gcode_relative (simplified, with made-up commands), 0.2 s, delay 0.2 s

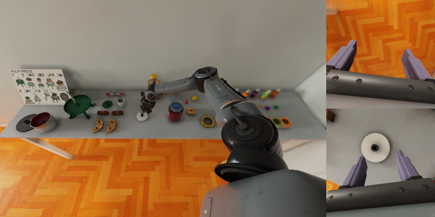R 517 -517 110, 36 -23 -90, -53 -85 0, 60. L 564 343 150, 11 -9 -99, 8 -99 10, 94. Base. Head -68 54. Camera 188 -68 875, 22 -55 -81, -93 -38 0

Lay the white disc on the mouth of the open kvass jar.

T1 G91 G1 X4.4 Y0.7 Z-8.5 A0.3 B0.0 C0.9 S60.4
